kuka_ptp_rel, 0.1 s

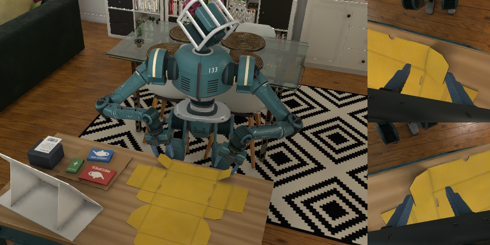R joints 50 44 -57 121 71 -89 75, 383 -118 68, 6 29 -96, 16 94 29, 67. L joints 50 45 -52 108 79 -93 44, 426 163 68, -4 -29 -96, 15 94 -30, 71. Torso joints 420. Base. Camera 1765 191 1252, -81 -13 -58, -17 99 1

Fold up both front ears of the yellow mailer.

R: PTP_REL {A1 -1.15, A2 0.76, A3 1.46, A4 0.50, A5 1.11, A6 2.60, A7 -0.88}
R: GRIP(59.8)
L: PTP_REL {A1 -0.51, A2 -0.05, A3 1.25, A4 -0.53, A5 2.56, A6 0.72, A7 -1.14}
L: GRIP(59.8)
